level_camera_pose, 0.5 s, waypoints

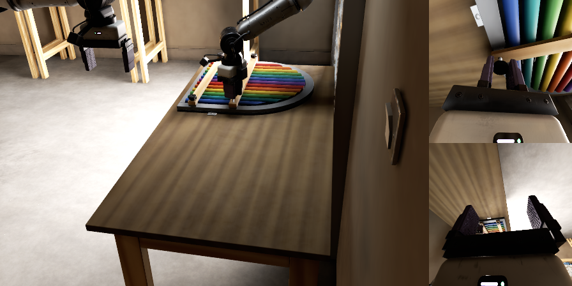R -279 371 1042, 0 100 0, -97 0 24, 94. L 28 595 1337, 0 100 0, 61 0 79, 26. Base. Camera 669, -3 50 86, 100 6 0
R430593510500600500403500524094 L507649584500600500561500579026 B500500500

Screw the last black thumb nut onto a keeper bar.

L507651584500600500561500579000
